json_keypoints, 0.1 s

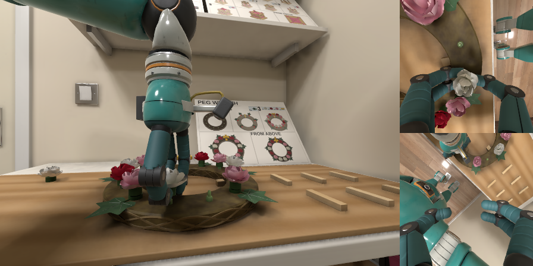R 300 -143 1168, -1 1 -100, 70 -71 -1, 49, tips 0 -33 130, 12 32 131, -12 32 131. L 386 -7 896, 0 0 -100, -97 24 0, 7, tips 0 15 130, 12 -10 131, -12 -9 131. Base. Head -9 0. Camera 184 -15 980, 99 -16 0, -16 -99 0
{"right": {"points": [301.0, -143.9, 1288.4, 275.7, -118.9, 1168.8, 323.9, -167.5, 1168.0], "thumb": [0.0, -33.4, 130.0], "index": [11.5, 32.2, 131.2], "middle": [-11.5, 32.2, 131.4]}, "left": {"points": [385.9, -7.1, 1016.0, 372.4, -3.4, 896.1, 398.9, -9.9, 896.0], "thumb": [0.0, 14.8, 129.7], "index": [11.5, -10.0, 130.8], "middle": [-11.5, -9.4, 130.8]}, "base": [0.0, 0.0, 0.000], "head": [-0.164, -0.001]}

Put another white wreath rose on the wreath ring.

{"right": {"points": [300.9, -143.8, 1288.6, 275.4, -118.6, 1169.0, 324.1, -167.6, 1168.2], "thumb": [0.0, -33.6, 129.8], "index": [11.5, 32.4, 131.2], "middle": [-11.5, 32.9, 131.5]}, "left": {"points": [386.0, -6.9, 1012.6, 373.5, -3.6, 892.7, 398.0, -9.5, 892.6], "thumb": [0.0, 13.2, 129.1], "index": [11.5, -8.8, 130.3], "middle": [-11.5, -8.7, 130.3]}, "base": [0.0, 0.1, 0.000]}
